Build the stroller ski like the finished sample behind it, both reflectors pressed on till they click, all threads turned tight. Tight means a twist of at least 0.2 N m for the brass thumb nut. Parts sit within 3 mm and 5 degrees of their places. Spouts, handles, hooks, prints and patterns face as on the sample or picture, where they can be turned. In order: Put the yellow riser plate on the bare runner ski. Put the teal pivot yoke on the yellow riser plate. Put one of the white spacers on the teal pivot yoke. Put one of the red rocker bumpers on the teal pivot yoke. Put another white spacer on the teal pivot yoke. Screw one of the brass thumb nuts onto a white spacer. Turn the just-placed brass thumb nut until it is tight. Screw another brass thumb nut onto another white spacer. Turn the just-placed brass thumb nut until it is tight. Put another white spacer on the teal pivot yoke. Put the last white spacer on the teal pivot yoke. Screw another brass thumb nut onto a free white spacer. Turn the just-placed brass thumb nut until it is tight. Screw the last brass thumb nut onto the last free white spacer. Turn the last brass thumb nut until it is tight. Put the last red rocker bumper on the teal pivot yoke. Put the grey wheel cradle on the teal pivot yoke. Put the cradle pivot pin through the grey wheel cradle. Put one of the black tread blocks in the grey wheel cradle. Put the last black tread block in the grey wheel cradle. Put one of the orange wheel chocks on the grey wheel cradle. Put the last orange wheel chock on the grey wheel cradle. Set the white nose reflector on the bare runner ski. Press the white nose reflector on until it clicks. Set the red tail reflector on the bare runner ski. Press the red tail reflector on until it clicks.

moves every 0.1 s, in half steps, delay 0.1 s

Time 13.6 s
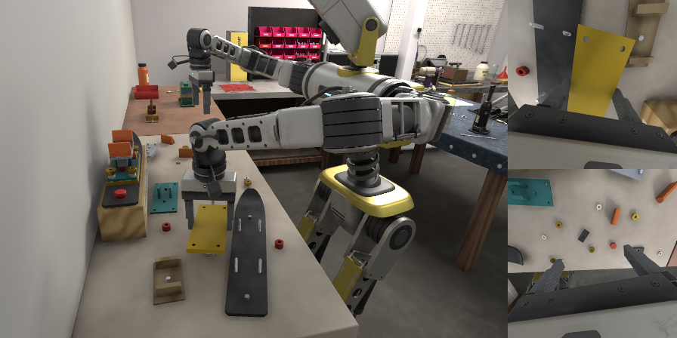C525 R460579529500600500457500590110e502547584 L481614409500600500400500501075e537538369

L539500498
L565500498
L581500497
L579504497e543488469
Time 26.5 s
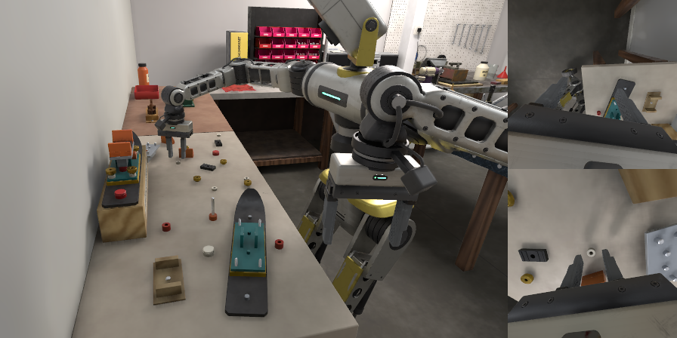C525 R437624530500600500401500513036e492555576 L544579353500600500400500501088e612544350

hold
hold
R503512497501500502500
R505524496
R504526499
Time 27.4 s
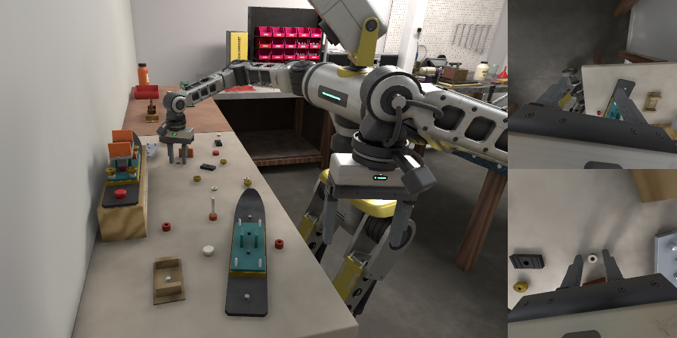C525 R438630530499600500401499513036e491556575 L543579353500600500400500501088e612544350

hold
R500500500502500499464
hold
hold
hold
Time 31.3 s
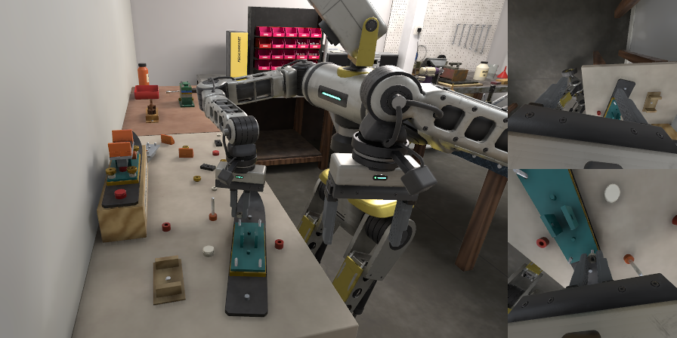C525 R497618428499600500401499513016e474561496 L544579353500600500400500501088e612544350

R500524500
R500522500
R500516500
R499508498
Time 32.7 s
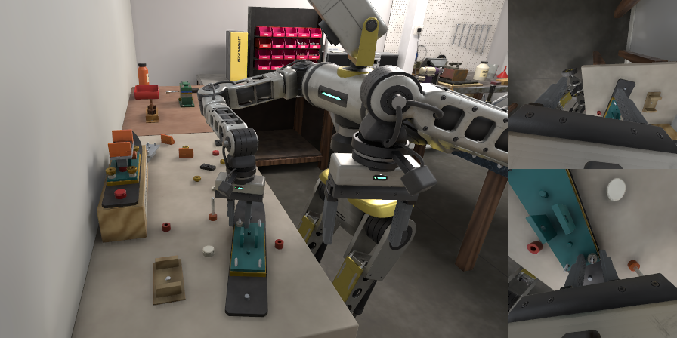C525 R497623427499600500401499511028e474563496 L544579353500600500400500501088e612544350

R484452509500454500500e490464514
R475430512500426500500e487450519
R460430513500408500500
R443452512502400499500
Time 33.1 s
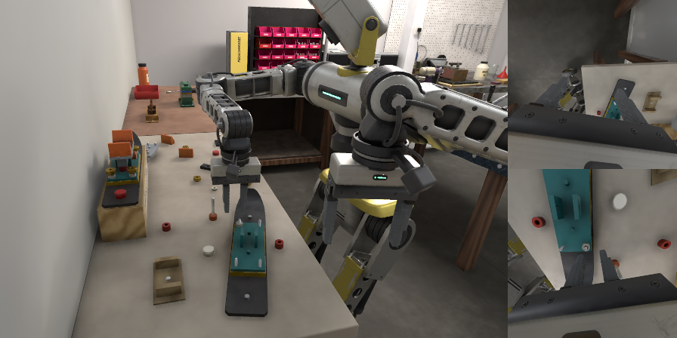C525 R491611430499600499407499463028e472554500 L544579353500600500400500501088e612544350

R427478507502398499512
R413496503500400500500 L500500500
R401514499500404500500
R393538495500408500500e502510493
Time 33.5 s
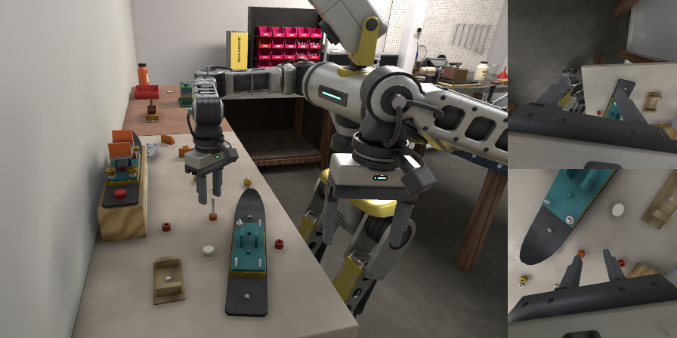C525 R473609431501600500456500410040e471553503 L544579353500600500400500501088e613544350

R393556493500414500500e506518481
R403560494499426503500e508526474
R422556494499442503500e512524471
R456538495499466503500
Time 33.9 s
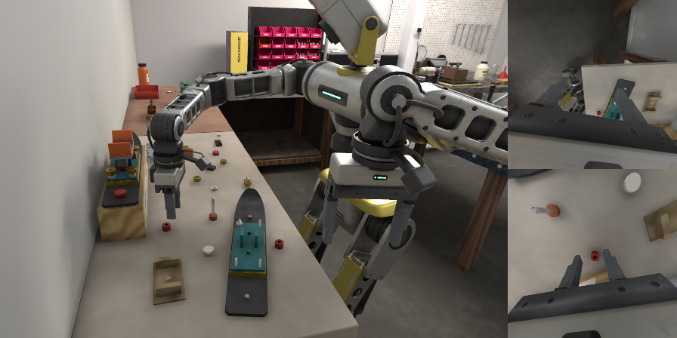C525 R453620429501600500508500400040e473558498 L544579353500600500400500501088e613544350

R484516497
hold
hold
R499500498500500500500
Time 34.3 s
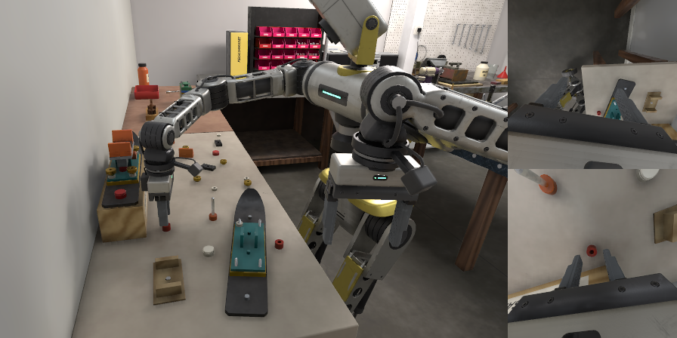C525 R451622429500600499514499401040e473559497 L544579353500600500400500501088e613544350

hold
hold
R503512501
R505526503503500501500
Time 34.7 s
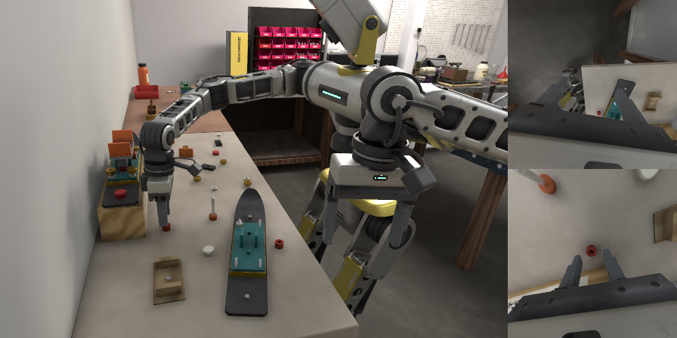C525 R451623429500600499514499401040e473559497 L544579353500600500400500501088e613544350

R503534503
R502530499
R500520500
hold
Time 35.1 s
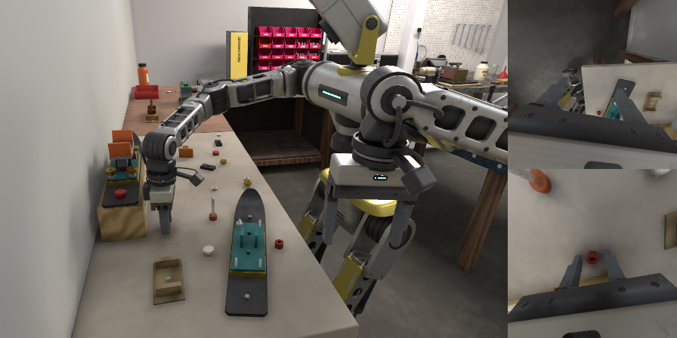C525 R451629429500600501514501401040e474562496 L544579353500600500400500501088e613544350

hold
hold
R500500500500500500460
hold
hold
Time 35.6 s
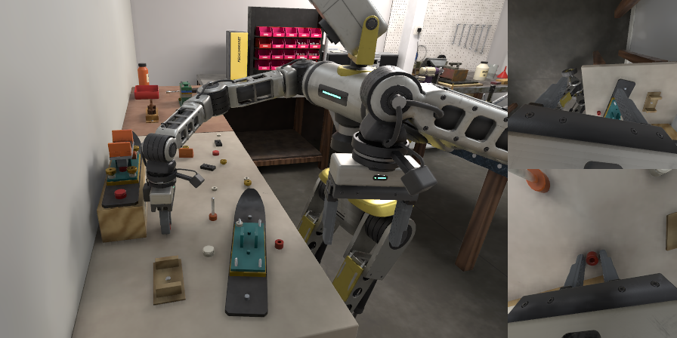C525 R451629429500600501514501401020e474562496 L544579353500600500400500501088e613544350

hold
R515490499500494500500
R540474500498482501500
R579450497498464501500
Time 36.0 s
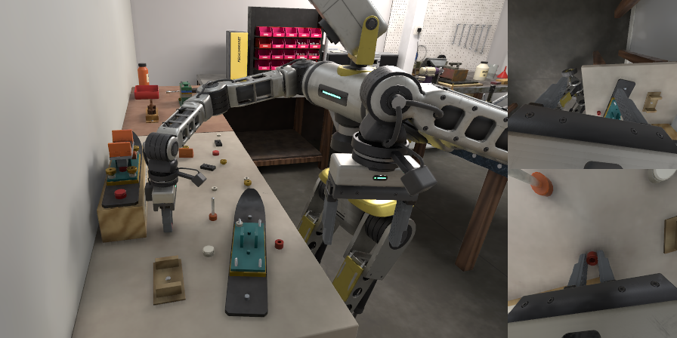C525 R455627429499600500520500402020e473561498 L543579353500600500400500501088e613544350

R625428495499442498500e488464516
R646432490501426497500e496464499
R641454488502420499500e504476480
R625476483502418499500e511484463
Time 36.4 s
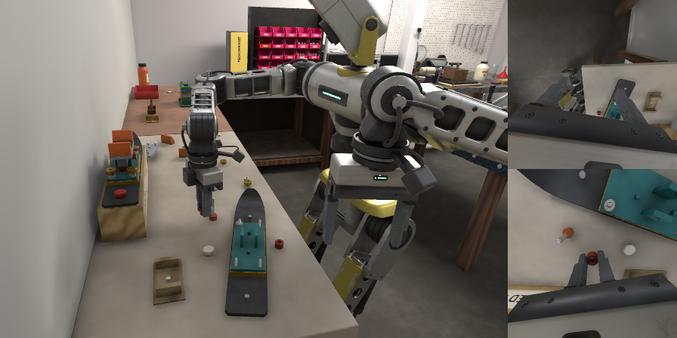C525 R483614427499600499564500423020e472555499 L544579353500600500400500501088e613544350

R604492477502418499500
R581502472501422497500
R560506470499428498500
R540510474499444498500
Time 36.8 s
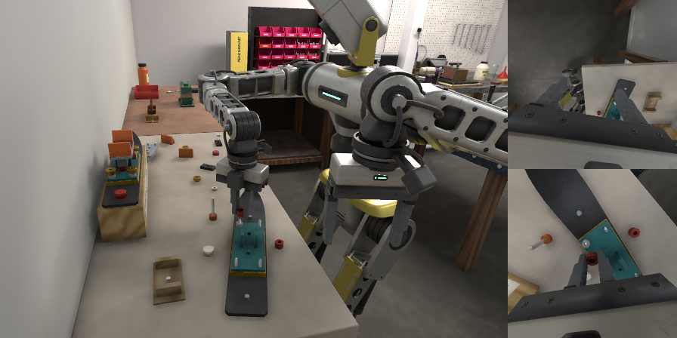C525 R501613422500600500596500471020e476554489 L544579353500600500400500501088e612544350

R522516484500466500500
R508514493500484500500
hold
R500502500
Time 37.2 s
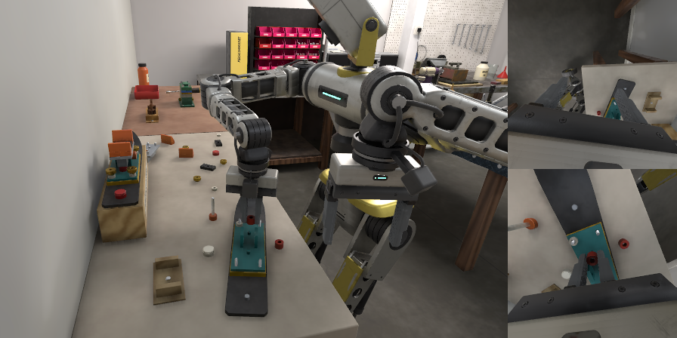C525 R504616420500600500599500487020e477556487 L544579353500600500400500501088e612544350

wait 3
R496506495
R493514492
R496520493
R499522496
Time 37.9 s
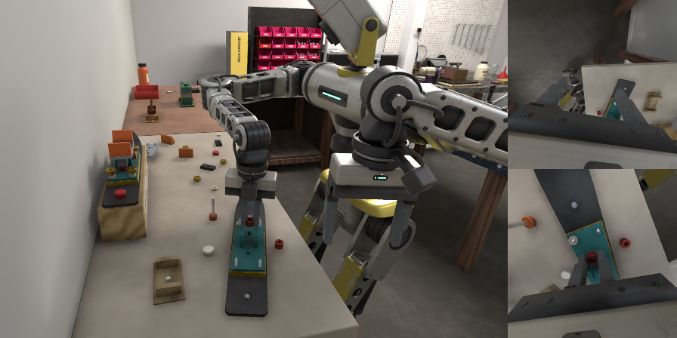C525 R503618419500600500599500487020e478557486 L544579353500600500400500501088e612544350

R502524499
R500522500
R500516500
R500510500
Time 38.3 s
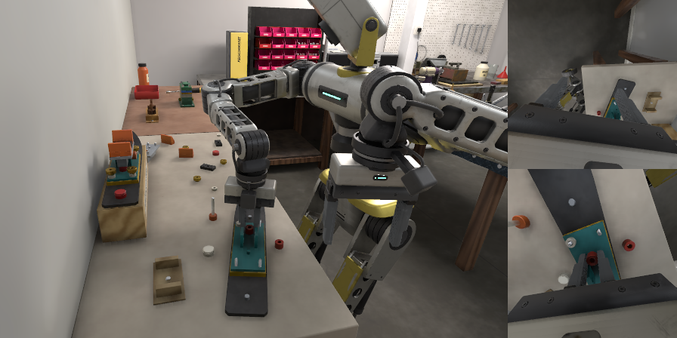C525 R503623418500600500599500487020e478560486 L544579353500600500400500501088e612544350

hold
hold
hold
R500502500500500500512
hold
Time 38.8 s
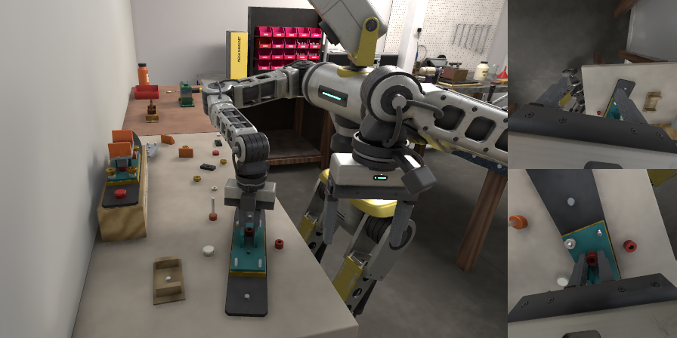C525 R503623418500600500599500487020e478560486 L544579353500600500400500501088e612544350

hold
hold
R500490500
R499472503
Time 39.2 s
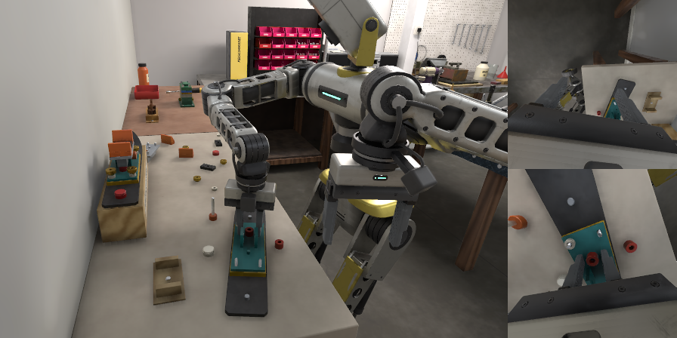C525 R503624418500600500599500487032e478560486 L544579353500600500400500501088e612544350

R494458519500508500500
R489452544500520500500e477468539
R480462569500532500500
R473482593500542500500
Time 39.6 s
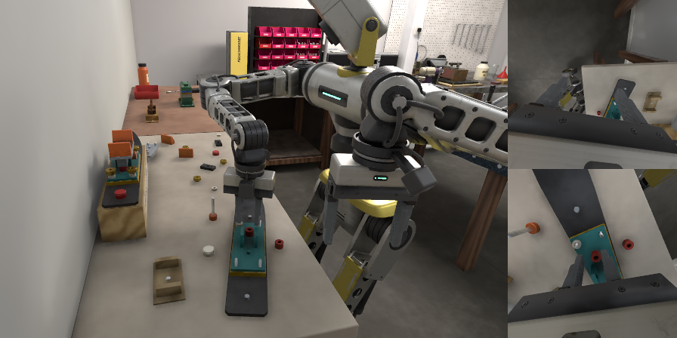C525 R501615425500600500597500477032e474554494 L544579353500600500400500501088e612544350

R467496607500548500500
R462500611500548500500
R460502610502548499504
R457502608502550499500
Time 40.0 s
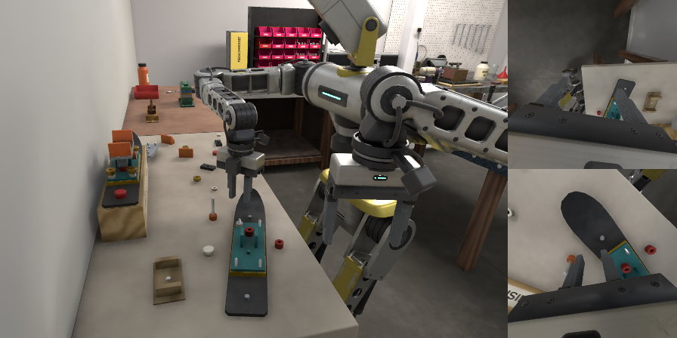C525 R494613447500600499584500446033e468554518 L544579353500600500400500501088e613544350

R457500608502550499500e505490620
R458500610500550500500
R460500610500550500500
R462502611502550499500
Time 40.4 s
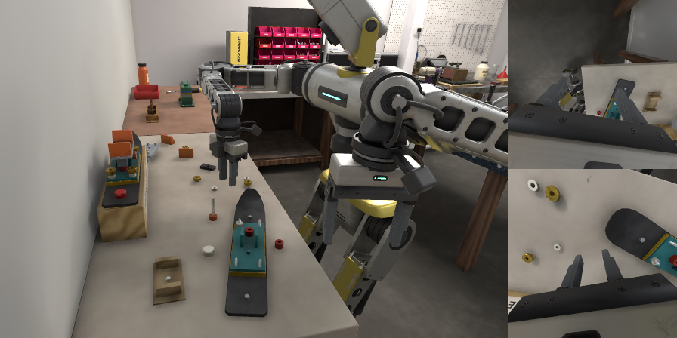C525 R485613471500600499558500419036e472553545 L544579353500600500400500501088e612545350

R464502610502548499500
R466500610502548499500
R471500610502550499500
R473500612500550500500
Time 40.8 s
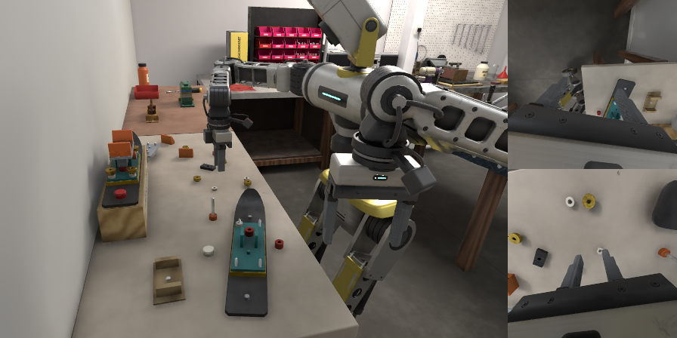C525 R477613494500600500525500403036e485553569 L544579353500600500400500501088e612545350

R476500613500548500500
R480500614502548499500
R482500613502550499500
R485500614500550500500
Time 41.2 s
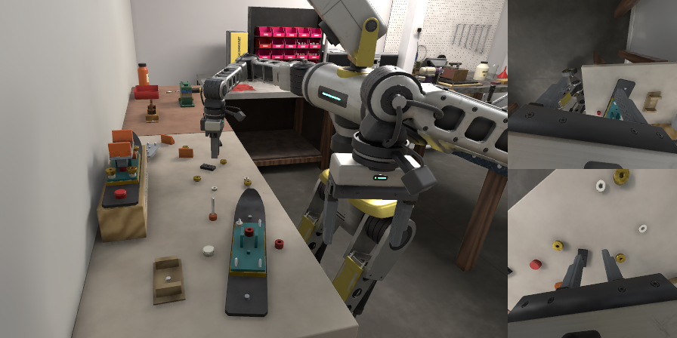C525 R473614519500600500488500401036e505551586 L544579353500600500400500501088e612545350

R487500616500550500500
R491500614502550499500
R493500614502548499500e580496527 Le499500498
R495500615503548501500
